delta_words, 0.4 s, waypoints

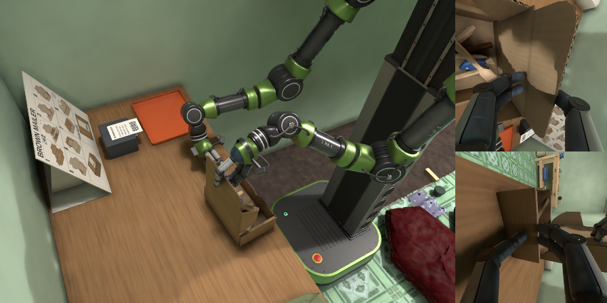R 19 961 713, 51 32 -80, 18 -95 -27, 15, tips 0 -16 145, 12 17 147, -12 17 147. L 27 810 580, -50 80 -32, -68 -59 -43, 23, tips 0 21 146, 12 -20 147, -12 -20 147. Base. Camera 1019, 4 76 65, 100 -5 0

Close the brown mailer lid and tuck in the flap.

R right 1 down 7 tipaway 1 close 15t500499499i500481493m500482493 L right 4 down 2 away 2 tipnear 13 ccw 2 tipleft 20 open 1t500500500i500499500m500499500 B500500500
